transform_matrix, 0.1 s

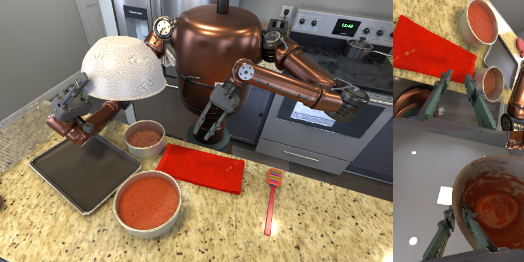R 618 -235 395, -1 65 76, -89 34 -30, 18. L 447 54 136, 43 -36 -83, 2 -91 41, 37. Camera 1029 175 712, -70 -18 -70, -28 96 4
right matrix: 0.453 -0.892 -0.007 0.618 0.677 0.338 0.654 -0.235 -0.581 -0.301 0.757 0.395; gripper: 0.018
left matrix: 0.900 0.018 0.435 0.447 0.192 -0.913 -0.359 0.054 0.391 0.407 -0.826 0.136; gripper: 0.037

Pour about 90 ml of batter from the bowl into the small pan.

right matrix: 0.571 -0.821 0.000 0.616 0.659 0.459 0.596 -0.248 -0.489 -0.340 0.803 0.408; gripper: 0.000
left matrix: 0.900 0.018 0.435 0.447 0.192 -0.913 -0.360 0.054 0.391 0.407 -0.825 0.136
